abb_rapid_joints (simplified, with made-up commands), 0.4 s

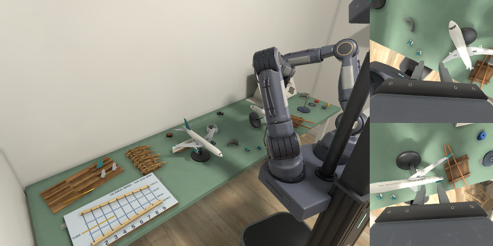R joints -13 33 9 86 -33 74 27, 496 -139 216, 1 -14 -99, 12 -98 14, 29. L joints -29 29 20 102 -36 70 -79, 377 1 227, 13 12 -98, 58 -81 -2, 38. Torso joints 511. Base. Camera -485 856 848, 78 -32 -53, -39 -92 -1
T_ROB_R: MoveAbsJ [-12.9,33.0,9.2,86.2,-32.9,74.2,26.8], v10, fine, tool0;
T_ROB_R: g_MoveTo 29.4;
T_ROB_L: MoveAbsJ [-28.7,29.4,20.2,102.3,-35.9,70.3,-79.3], v10, fine, tool0;
T_ROB_L: g_MoveTo 37.7;
Set_torso [511.2];
Set_base [0.0,0.0,0.0];

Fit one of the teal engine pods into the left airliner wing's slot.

T_ROB_R: MoveAbsJ [-13.1,32.6,9.3,86.8,-33.0,74.1,27.1], v200, fine, tool0;
T_ROB_L: MoveAbsJ [-28.8,28.9,20.3,102.8,-35.8,70.2,-79.0], v200, fine, tool0;
Set_base [-49.5,20.5,5.2];
